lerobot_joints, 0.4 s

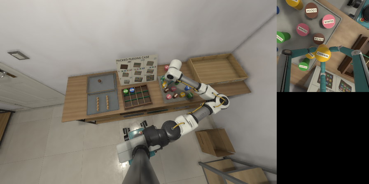R joints 82 85 -67 128 95 -99 -37, 431 -419 131, 0 0 -100, 17 99 0, 44, tips 0 -29 199, 25 14 199, -25 14 199. Torso joints 300. Base. Camera 98 -30 981, 38 -12 -92, -32 -95 -1
{"j1.pos": 81.8, "j2.pos": 85.0, "j3.pos": -66.9, "j4.pos": 128.5, "j5.pos": 95.4, "j6.pos": -99.3, "j7.pos": -36.7, "grip.pos": 25, "thumb_x.pos": 0.0, "thumb_y.pos": -28.7, "thumb_z.pos": 199.0, "index_x.pos": 24.6, "index_y.pos": 13.8, "index_z.pos": 199.0, "middle_x.pos": -24.6, "middle_y.pos": 14.1, "middle_z.pos": 199.2, "t1.pos": 299.5, "forward.pos": 0.0, "left.pos": 0.0, "turn_left.pos": 0.0}

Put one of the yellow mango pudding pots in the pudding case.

{"j1.pos": 86.9, "j2.pos": 69.3, "j3.pos": -70.9, "j4.pos": 130.1, "j5.pos": 95.4, "j6.pos": -101.2, "j7.pos": -16.9, "grip.pos": 16, "thumb_x.pos": 0.0, "thumb_y.pos": -22.8, "thumb_z.pos": 197.9, "index_x.pos": 17.6, "index_y.pos": 9.2, "index_z.pos": 197.1, "middle_x.pos": -17.1, "middle_y.pos": 9.6, "middle_z.pos": 197.1, "t1.pos": 298.3, "forward.pos": 0.1, "left.pos": -0.1, "turn_left.pos": 0.0}
